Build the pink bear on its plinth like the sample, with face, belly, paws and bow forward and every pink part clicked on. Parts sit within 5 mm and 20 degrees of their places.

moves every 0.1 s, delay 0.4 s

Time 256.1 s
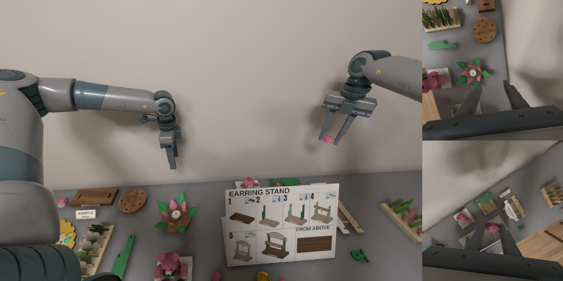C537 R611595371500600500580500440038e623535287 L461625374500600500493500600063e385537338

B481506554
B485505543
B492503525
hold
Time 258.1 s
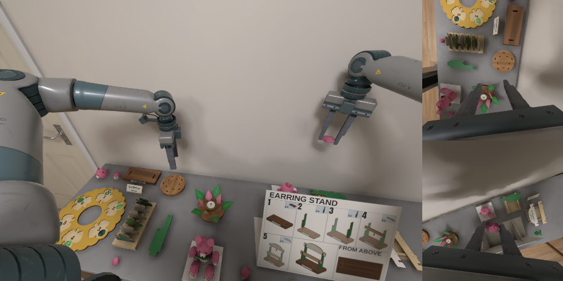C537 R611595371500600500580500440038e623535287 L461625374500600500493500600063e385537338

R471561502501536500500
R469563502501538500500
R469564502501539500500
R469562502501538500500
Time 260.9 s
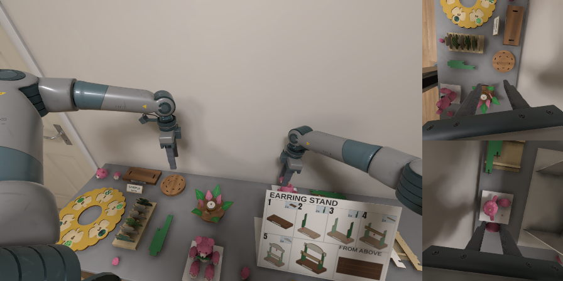C537 R587659375501600501483501401038e613569296 L461625374500600500493500600063e386537338

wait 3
R500509499500500501500
R500519500
R500528500e486518507
R500530499500500500500
R500525499
R500519498
R500513498
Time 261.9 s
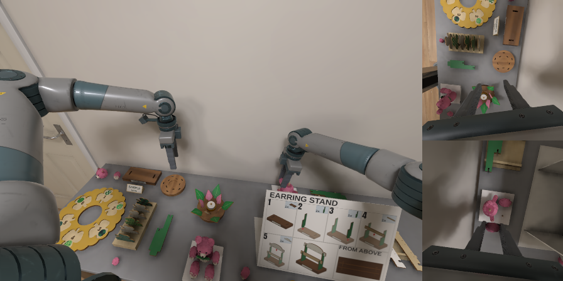C537 R586663375500600500483500401038e612571296 L461625374500600500493500600063e386537339

R501510498
R501510498
R501508498
R500505498
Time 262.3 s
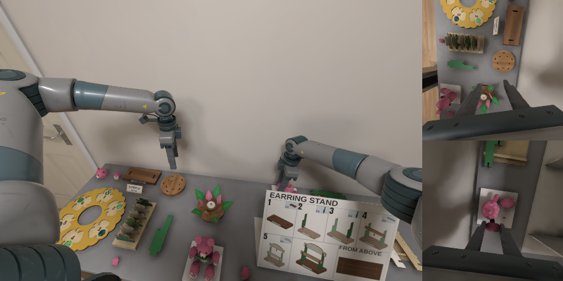C537 R586671375500600500483500401038e609576297 L461625373500600500493500600063e386537338

R500502498
hold
hold
R500504498
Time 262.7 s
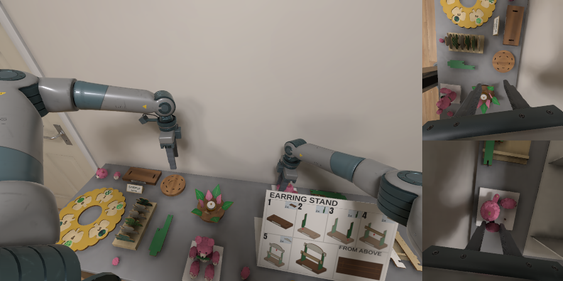C537 R587675375500600500483500401038e608578297 L461625374500600500493500600063e386537338

R500508498
R500513498
R500516498
R500517498
R500515498
R500511498 L502500501
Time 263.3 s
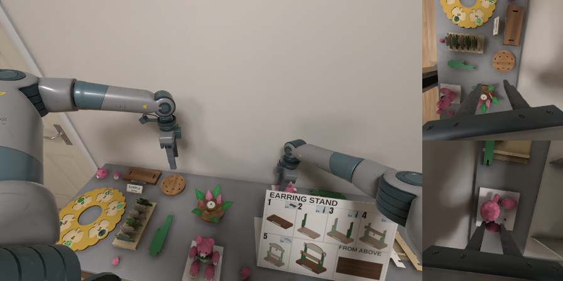C537 R587675376500600500483500401038e608579298 L461625374500600500493500600063e386537339

R500505498
R500501498
R500497498
R500496498
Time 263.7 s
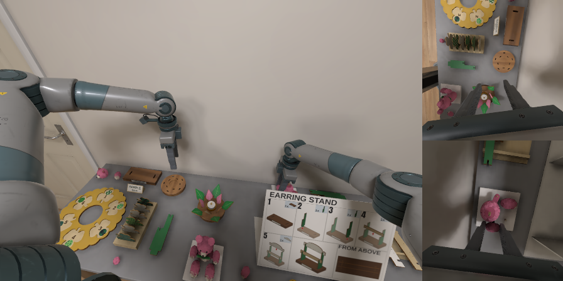C537 R587676377500600501483501401038e607580299 L461625374500600500493500600063e387537340

hold
hold
hold
hold
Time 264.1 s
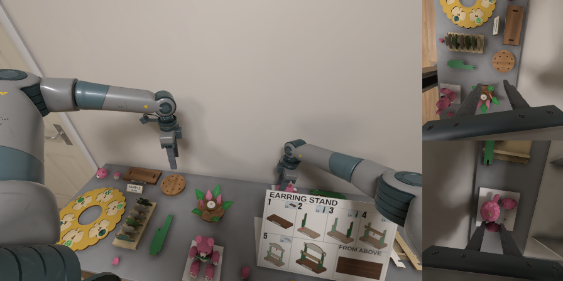C537 R587675376500600500483500401038e608579298 L461625374500600500493500600063e386537339

R500496498500500500511
hold
hold
hold
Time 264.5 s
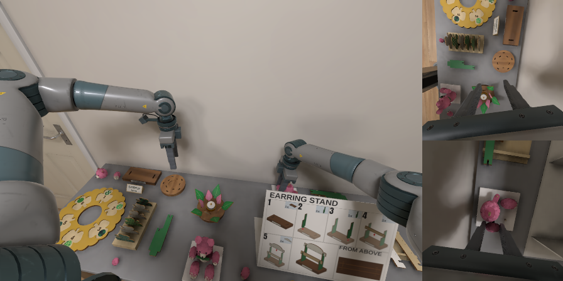C537 R586675375500600500483500401038e608579297 L461625373500600500493500600063e385537338

R500494498
R500483498
R499466498
R497448497
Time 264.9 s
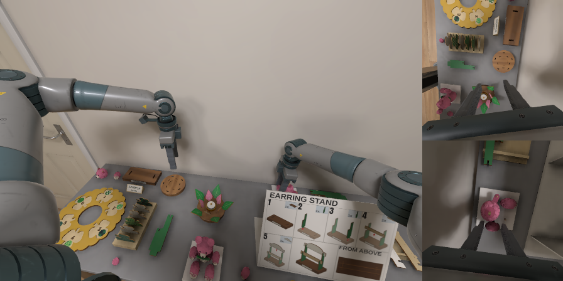C537 R587675375500600500483500401049e608578297 L461625373500600500493500600063e386537338

R484445494500502500500
R463453489500505500500
R443471484499507500500
R429486482499509500500
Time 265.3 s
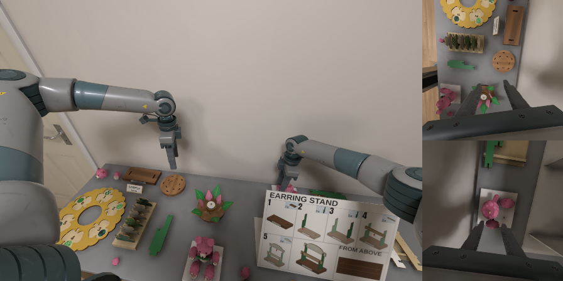C537 R586668375500600500483500401049e610575297 L461625373500600500493500600063e386537338

R424496480499510500500
R422501480500510500500
R424502476500510500500e468499515
R425502471500511501500e467499515
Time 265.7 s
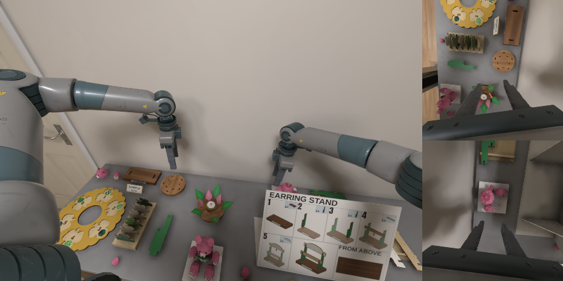C537 R573654372500600500478500403049e611565297 L461625374500600500493500600063e385537339

R431502462500512501500
R440502450500512501500
R455503438500512501500
R472503428500512501500
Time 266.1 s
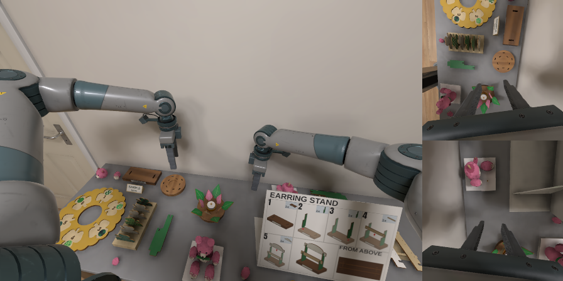C537 R550654367501600500468500405049e602563302 L461625374500600500493500600063e386537338

R488502422500512501500
R500502419499512501500
R508502418499511500503e526499488
R511502418499510500500e524501488
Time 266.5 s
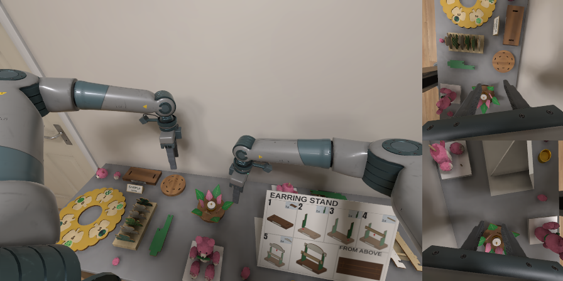C537 R528655349500600501453501412049e596562305 L461625373500600500493500600063e386537338

R512503422499509500500e521502489
R511506429499509500500
R510514440499508500500
R507525454499506500500
